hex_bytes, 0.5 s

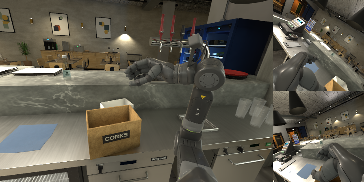R -12 102 396, -89 46 -9, -28 -37 89, 41, tips 15 20 124, 21 76 125, 4 77 125, -12 78 122, -27 81 109. L -337 41 88, 37 31 87, 92 2 -40, 96, tips 15 12 123, 21 -106 124, 4 -106 125, -13 -107 122, -28 -104 102. Camera 1393, 2 35 94, 100 -5 0

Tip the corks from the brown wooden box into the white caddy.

38393ABB880E45E6F785C7F87A38068008388098008008008008008008008008007FF7FA802800800800000800800800800800800800800800800800800800800800
